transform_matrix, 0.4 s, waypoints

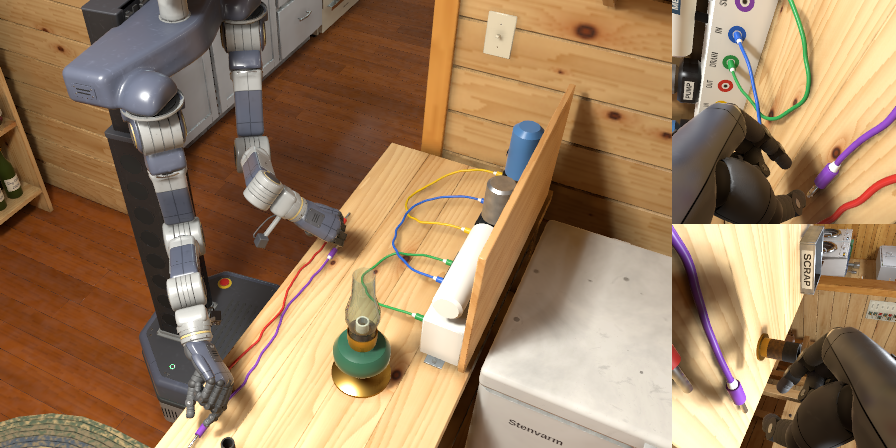R 345 -625 54, -11 -76 -64, 99 -14 0, 11, tips 15 28 124, 15 66 125, 7 44 74, -10 40 66, -22 39 59. L 421 -97 55, 9 52 -85, -99 16 0, 12, tips 15 -28 125, 15 -66 126, 7 -44 75, -10 -40 66, -21 -39 59. Base. Camera 842 -1230 1235, -25 69 -68, 94 33 -1
right matrix: 0.090 0.990 -0.110 0.345 0.636 -0.142 -0.759 -0.625 -0.767 -0.002 -0.642 0.054; gripper: 0.011; thumb: 0.015 0.028 0.124; index: 0.015 0.066 0.125; middle: 0.007 0.044 0.074; ring: -0.010 0.040 0.066; little: -0.022 0.039 0.059
left matrix: -0.134 -0.987 0.088 0.421 -0.836 0.160 0.525 -0.097 -0.532 -0.003 -0.847 0.055; gripper: 0.012; thumb: 0.015 -0.028 0.125; index: 0.015 -0.066 0.126; middle: 0.007 -0.044 0.075; ring: -0.010 -0.040 0.066; little: -0.021 -0.039 0.059
base: 0.000 0.000 0.000

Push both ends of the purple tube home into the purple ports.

right matrix: 0.089 0.990 -0.108 0.346 0.636 -0.140 -0.759 -0.625 -0.767 -0.001 -0.642 0.033; gripper: 0.012; little: -0.021 0.039 0.059
left matrix: -0.123 -0.989 0.079 0.421 -0.837 0.146 0.527 -0.096 -0.533 -0.001 -0.846 0.033; little: -0.021 -0.039 0.060
